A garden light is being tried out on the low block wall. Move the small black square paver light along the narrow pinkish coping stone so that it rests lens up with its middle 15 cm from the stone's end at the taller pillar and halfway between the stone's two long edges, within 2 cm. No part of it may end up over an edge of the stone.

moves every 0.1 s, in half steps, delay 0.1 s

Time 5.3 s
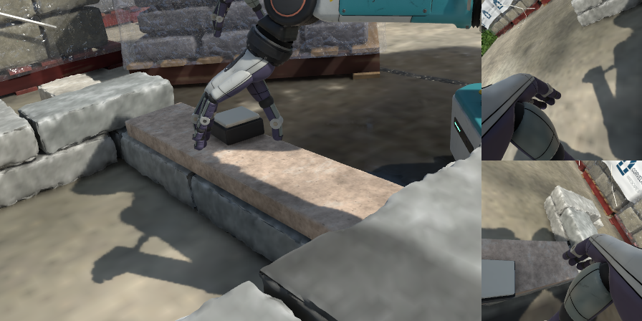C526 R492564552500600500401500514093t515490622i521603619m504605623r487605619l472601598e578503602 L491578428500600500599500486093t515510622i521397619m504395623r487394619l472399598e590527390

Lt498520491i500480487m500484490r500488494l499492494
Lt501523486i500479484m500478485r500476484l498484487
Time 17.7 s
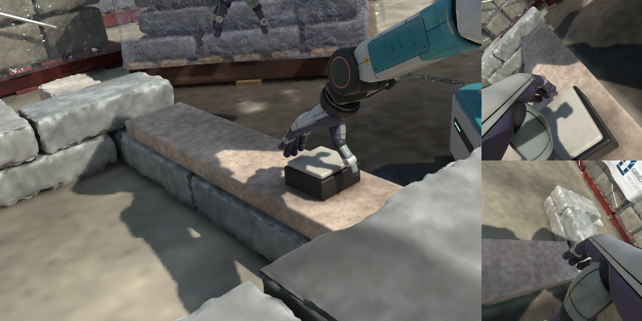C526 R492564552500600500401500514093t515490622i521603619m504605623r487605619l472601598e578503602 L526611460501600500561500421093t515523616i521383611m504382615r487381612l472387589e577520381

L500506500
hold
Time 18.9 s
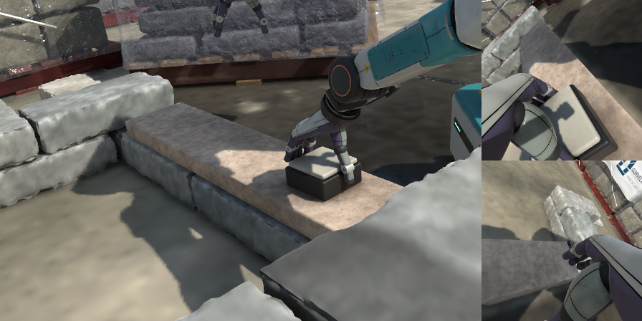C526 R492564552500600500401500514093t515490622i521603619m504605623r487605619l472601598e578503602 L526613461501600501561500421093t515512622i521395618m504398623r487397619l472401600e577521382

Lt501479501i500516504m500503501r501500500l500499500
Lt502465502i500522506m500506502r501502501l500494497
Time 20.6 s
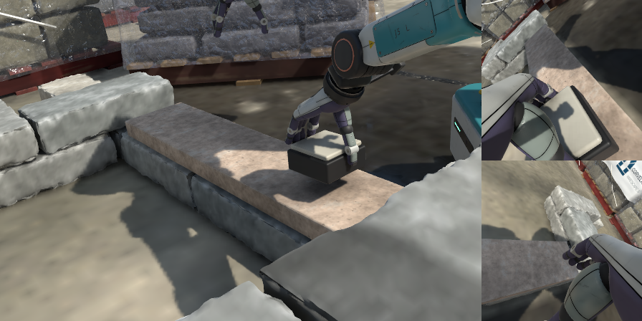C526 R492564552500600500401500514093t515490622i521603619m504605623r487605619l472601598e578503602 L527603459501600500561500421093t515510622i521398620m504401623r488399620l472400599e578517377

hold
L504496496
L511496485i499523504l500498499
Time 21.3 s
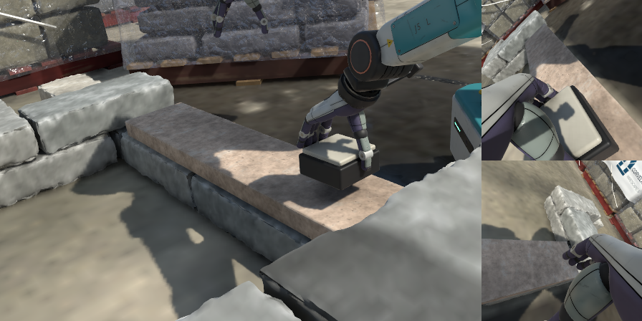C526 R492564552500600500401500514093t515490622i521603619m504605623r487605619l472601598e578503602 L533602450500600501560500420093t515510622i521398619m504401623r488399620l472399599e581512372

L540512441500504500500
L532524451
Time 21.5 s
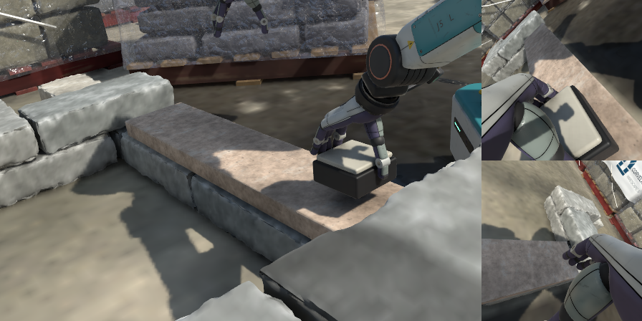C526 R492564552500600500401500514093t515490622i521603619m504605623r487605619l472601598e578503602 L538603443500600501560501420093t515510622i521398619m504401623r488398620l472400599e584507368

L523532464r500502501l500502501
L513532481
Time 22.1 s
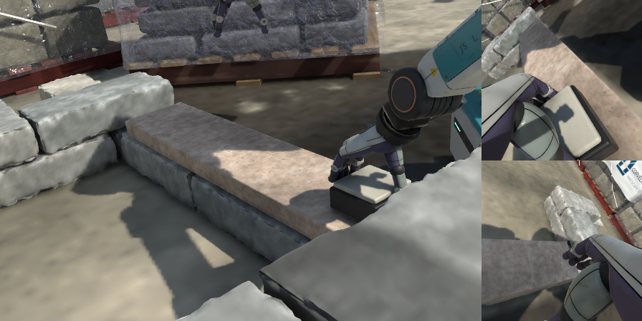C526 R492564552500600500401500514093t515490622i521603619m504605623r487605619l472601598e578503602 L542612436500600501559501419093t515509622i521397619m504400623r488397620l472401600e587506367

Ll500501500
L500500500
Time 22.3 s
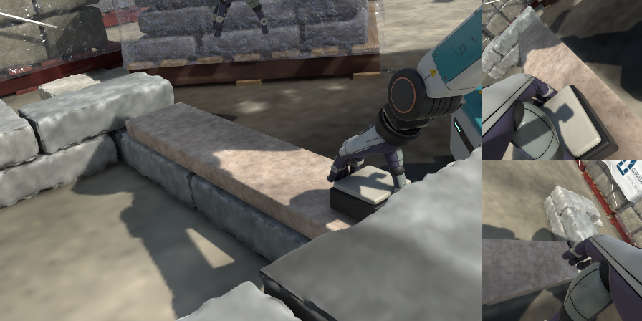C526 R492564552500600500401500514093t515490622i521603619m504605623r487605619l472601598e578503602 L543612436500600501559500419093t515509622i521397619m504400623r488397620l472400599e587506367

Li499523504l500499500
Ll500496498
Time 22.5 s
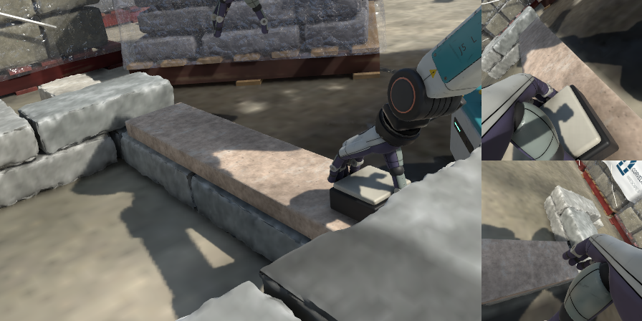C526 R492564552500600500401500514093t515490622i521603619m504605623r487605619l472601598e578503602 L542613436500600501559500419093t515509622i521397619m504400623r488397620l472401599e587506367

Lt500479502i499511503m500507500r500501500l500498499
Lt500501500i500499500m500501500r500501500l500502501
Lm500499500r500499500l500501501
L500500500500500500500t500501499r500501501
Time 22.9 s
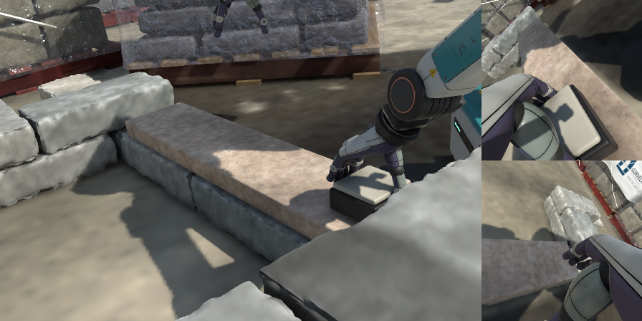C526 R492564552500600500401500514093t515490622i521603619m504605623r487605619l472601598e578503602 L542613436500600501559500419093t515510622i521395619m504399623r488397620l472399599e586506367

Li500500499r500499500l500499499
Lt500500499m500499500r500498499l500498499
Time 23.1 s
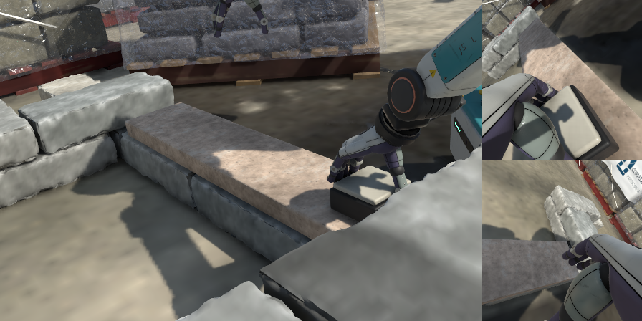C526 R492564552500600500401500514093t515490622i521603619m504605623r487605619l472601598e578503602 L542613436500600501559500419093t515513621i521395619m504399623r488396620l471399599e586507367

Lt500504497i500495496m500495499r500494497l500496498
Lt501508495i500495496m500488496r500490495l500491494
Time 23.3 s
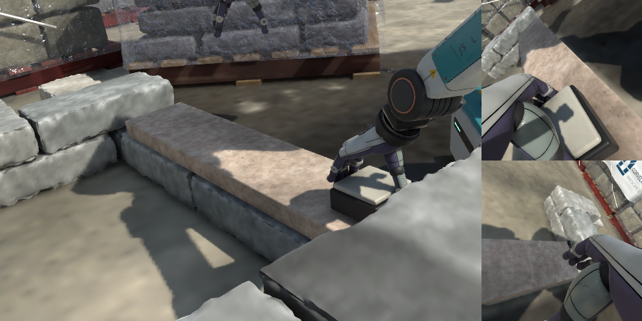C526 R492564552500600500401500514093t515490622i521603619m504605623r487605619l472601598e578503602 L542613436500600501559500419093t515512621i521395618m504399623r488396620l471399599e586506367

Lt502512494i500486491m500487494r500488493l499488490
Lt500509496i500491494m500488493r500492495l500491492
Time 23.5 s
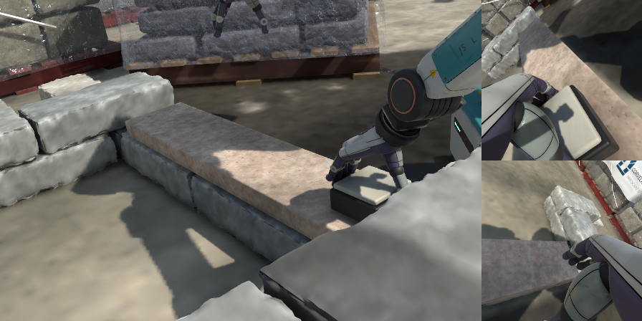C526 R492564552500600500401500514093t515490622i521603619m504605623r487605619l472601598e578503602 L542613436500600501559500419093t515516619i521392616m504394622r488391617l471395596e586507367

Lt499504498i500495497r500495496
Lt499500500l500498498
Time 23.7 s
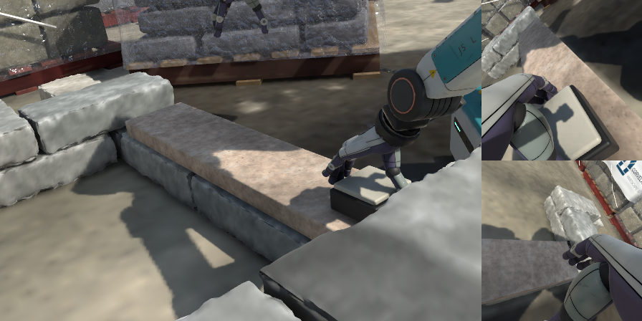C526 R492564552500600500401500514093t515490622i521603619m504605623r487605619l472601598e578503602 L542613436500600501559500419093t516523615i521383611m504386617r488384613l471387590e586507367

L500494500
L500488500l500501501
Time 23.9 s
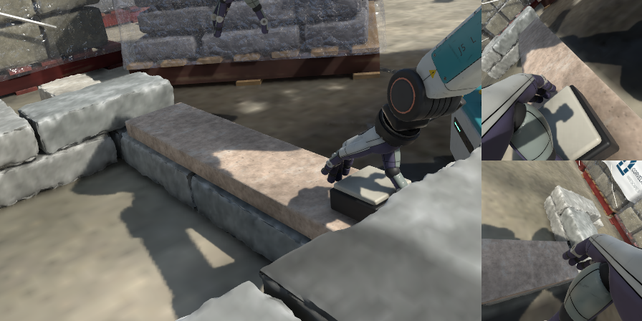C526 R492564552500600500401500514093t515490622i521603619m504605623r487605619l472601598e578503602 L542613436500600501559500419093t515523615i521383611m504383615r488382612l471386589e586507367

L502476500r500499500l500501501
L500460500
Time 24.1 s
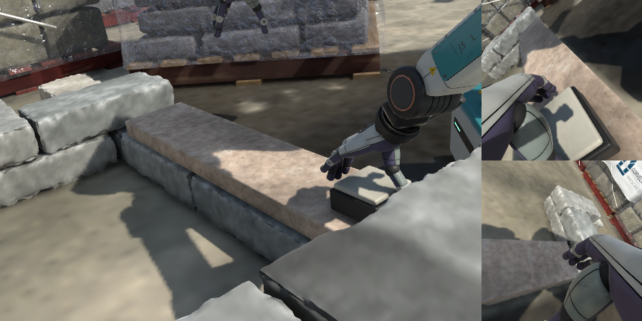C526 R492564552500600500401500514093t515490622i521603619m504605623r487605619l472601598e578503602 L542611436500600501559500419093t515523615i521384611m504382615r488382611l471386588e586506367

L500444500
L498430502
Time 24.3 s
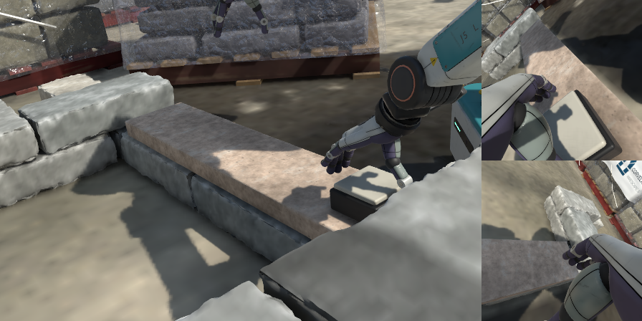C526 R492564552500600500401500514093t515490622i521603619m504605623r487605619l472601598e578503602 L542607436500600500559500419093t515523615i521384611m504382615r488381611l471387589e587503365

L495422508
L489422515
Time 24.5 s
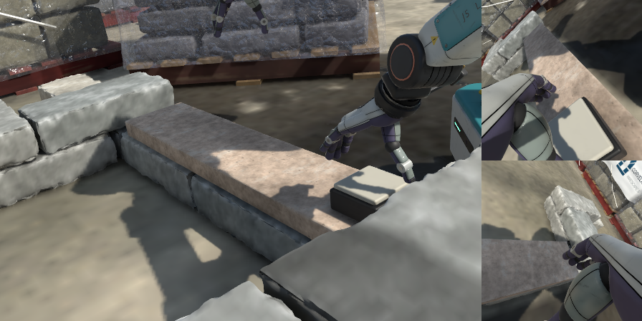C526 R492564552500600500401500514093t515490622i521603619m504605623r487605619l472601598e578503602 L542600436500600500559500419093t515523615i521384611m504382615r488381611l471386589e587499362

L487432519
L486446521
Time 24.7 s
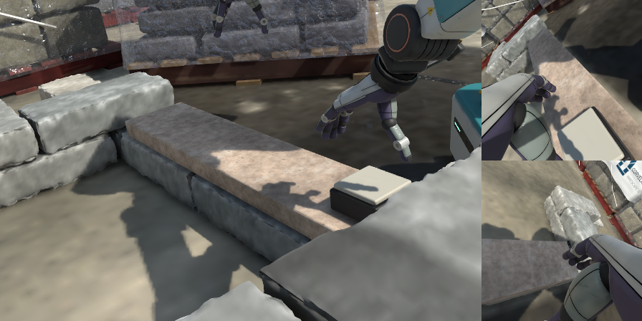C526 R492564552500600500401500514093t515490622i521603619m504605623r487605619l472601598e578503602 L541591438500600500559500419093t515523615i521384611m504382615r488381611l471386589e586494360

L485462519
L489476513
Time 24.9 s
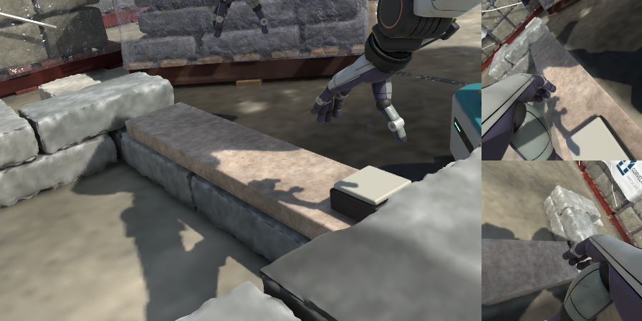C526 R492564552500600500401500514093t515490622i521603619m504605623r487605619l472601598e578503602 L540585440500600500559500419093t515523615i521384611m504382615r488381611l471386589e584492359

L494488506
hold
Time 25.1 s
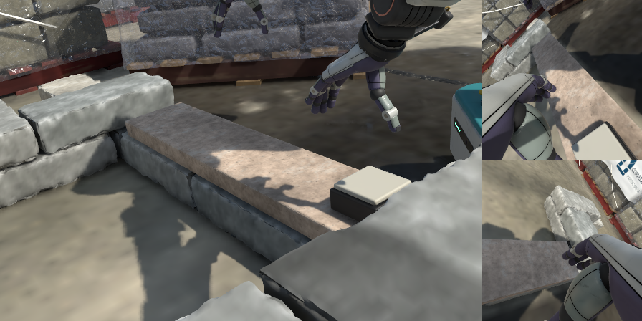C526 R492564552500600500401500514093t515490622i521603619m504605623r487605619l472601598e578503602 L538582441500600500559500419093t515523615i521384611m504382615r488381611l471386589e583492359

hold
hold
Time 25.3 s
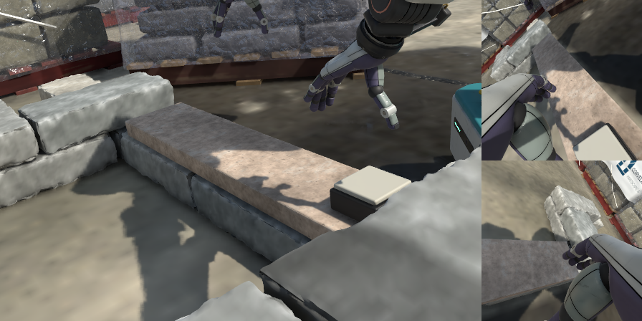C526 R492564552500600500401500514093t515490622i521603619m504605623r487605619l472601598e578503602 L538581442500600500559500419093t515523615i521384611m504382615r488381611l471386589e583492359

hold
hold
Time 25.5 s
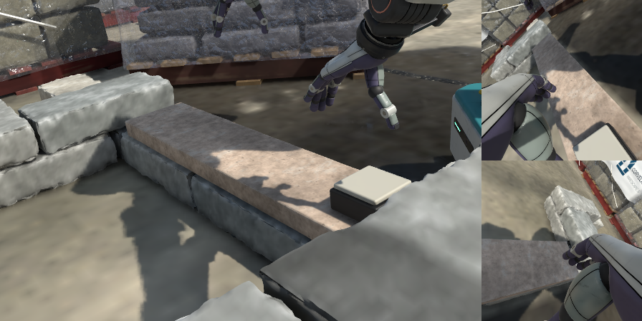C526 R492564552500600500401500514093t515490622i521603619m504605623r487605619l472601598e578503602 L538581442500600500559500419093t515523615i521384611m504382615r488381611l471386589e583492359

hold
hold
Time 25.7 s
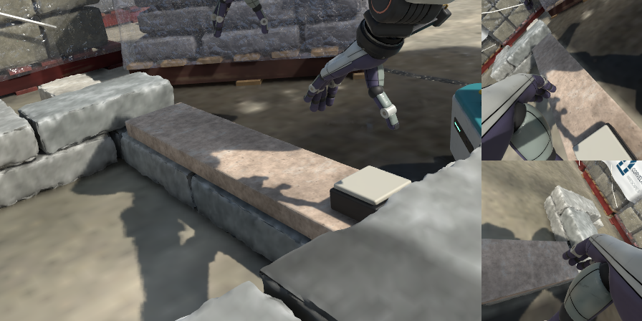C526 R492564552500600500401500514093t515490622i521603619m504605623r487605619l472601598e578503602 L538581442500600500559500419093t515523615i521384611m504382615r488381611l471386589e583492359

hold
hold
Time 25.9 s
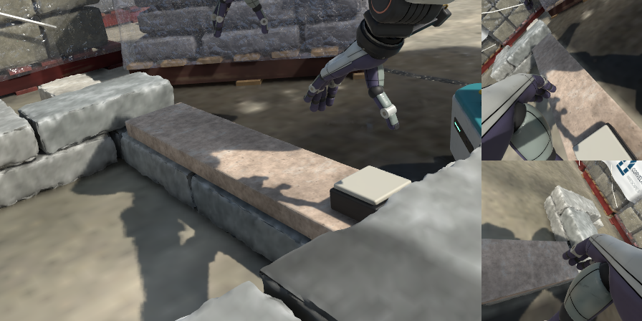C526 R492564552500600500401500514093t515490622i521603619m504605623r487605619l472601598e578503602 L538582442500600500559500419093t515523615i521384611m504382615r488381611l471386589e583492359

done
